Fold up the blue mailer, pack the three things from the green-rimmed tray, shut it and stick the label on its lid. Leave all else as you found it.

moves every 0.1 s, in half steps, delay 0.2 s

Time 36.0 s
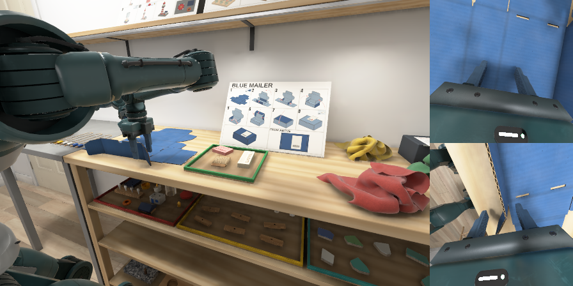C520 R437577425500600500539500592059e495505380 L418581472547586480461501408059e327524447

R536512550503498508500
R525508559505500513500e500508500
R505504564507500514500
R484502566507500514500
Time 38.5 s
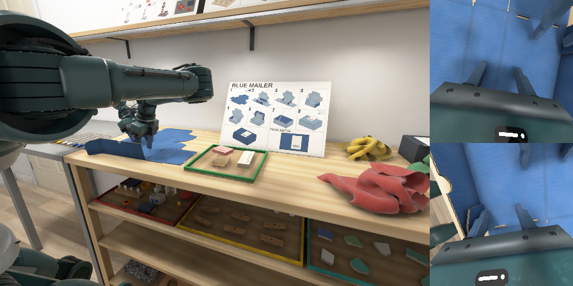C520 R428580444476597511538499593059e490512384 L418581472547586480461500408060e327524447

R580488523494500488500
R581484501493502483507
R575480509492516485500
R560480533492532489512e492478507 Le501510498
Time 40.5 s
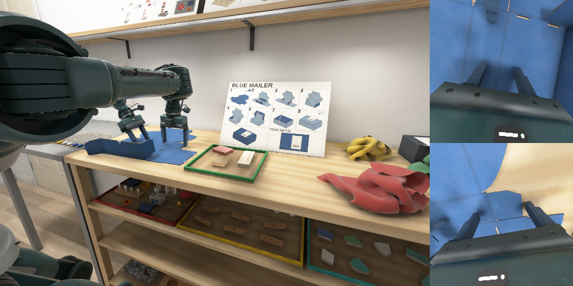C520 R456582467495600502592506462099e475512395 L418581472547586480461500408060e327524447

R501512503
hold
hold
R491508505501500503500 L496528498
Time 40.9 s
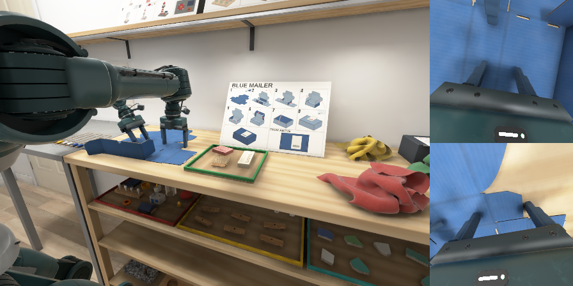C520 R456583467496600502592504462099e474513395 L418581472547586480461501408060e327524447

R481504507 L498528499
R480502506500500504500
R487502505501500503500
R488498506511500501500
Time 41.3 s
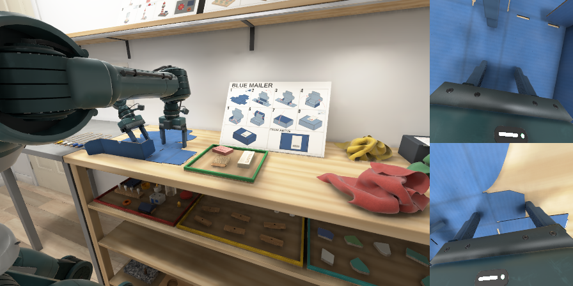C520 R454583467497600502592504461100e473513395 L418581472547586480461500408060e327524447

R489494504520498494500e535476483
R489490504531498490500
R487488505533498491500
R481478507522498495500
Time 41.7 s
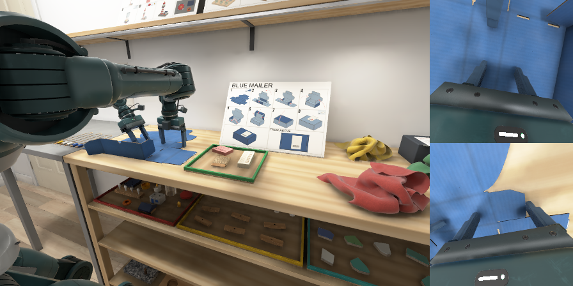C520 R454582467501599511592503462101e477511394 L418581472547586480461500408060e327524447

R476468509
R471466510
R464468514501498507490
R459476516495498511500
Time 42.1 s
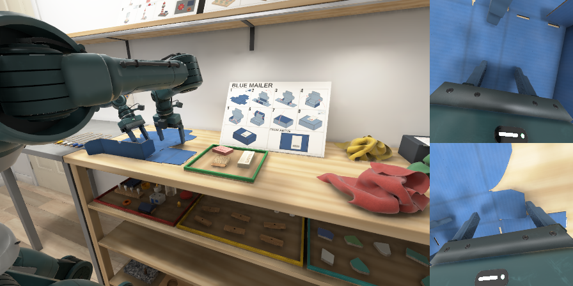C520 R452576468507597524593503462101e482504391 L418581472547586480461500408060e327524447

R451482519487498518473
R456490519476498526500
R464488516473496534466
R461498517487496540500
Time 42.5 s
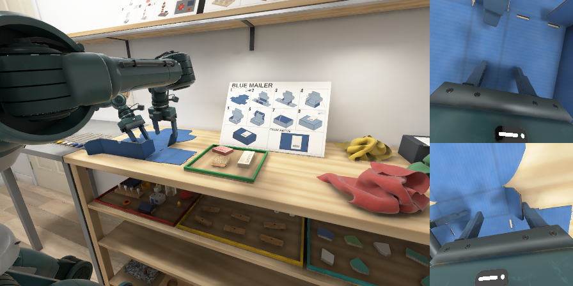C520 R445571470499599517592507462078e477504394 L417581472547586480461500408060e327524447

R461510517505498545472e512530493
R471524515513500537500
R479532512511500528500
R481540511507500519500
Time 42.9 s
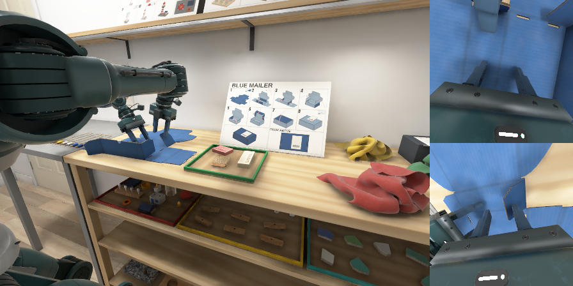C520 R438571473471595512588531464042e472510396 L417581472547586480461500408060e327524447

R487540509
R493528506501500503500
hold
hold
